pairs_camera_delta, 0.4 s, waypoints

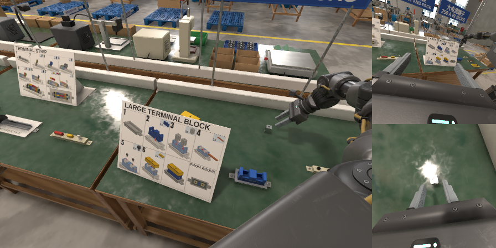R 447 -12 851, -50 46 74, 35 -67 65, 42. L -530 207 267, 58 -51 63, 81 39 -44, 110. Head -29 46. Camera 1508, 0 -70 -72

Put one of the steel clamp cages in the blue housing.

R: position x=-19 y=+22 z=+32 | L: position x=+0 y=+0 z=+0 rotation rx=+0.0 ry=-0.1 rz=-0.1 | head pan=+0.1 tilt=-0.1
